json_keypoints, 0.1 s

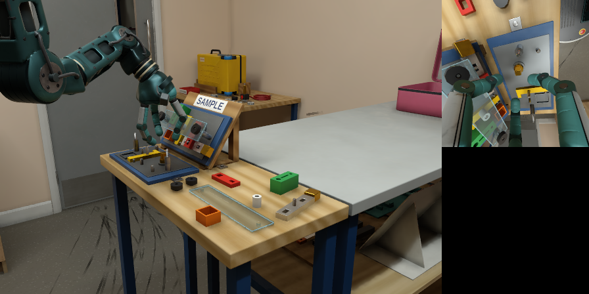R 408 149 940, 13 9 -99, -74 67 -4, 49, tips 0 -33 153, 28 16 152, -28 16 153. Base. Camera 22 -719 1192, 52 80 -29, 84 -55 -1
{"arm": {"points": [392.6, 138.3, 1058.3, 433.6, 125.8, 941.0, 382.2, 171.9, 938.4], "thumb": [0.0, -33.0, 152.8], "index": [28.3, 16.4, 152.4], "middle": [-28.4, 16.4, 152.7]}, "base": [0.0, 0.0, 0.000]}

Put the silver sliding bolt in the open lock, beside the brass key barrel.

{"arm": {"points": [394.4, 85.9, 1068.3, 444.6, 66.6, 955.5, 407.4, 125.6, 950.5], "thumb": [0.0, -33.1, 153.0], "index": [28.9, 16.2, 152.5], "middle": [-29.2, 16.7, 153.0]}}
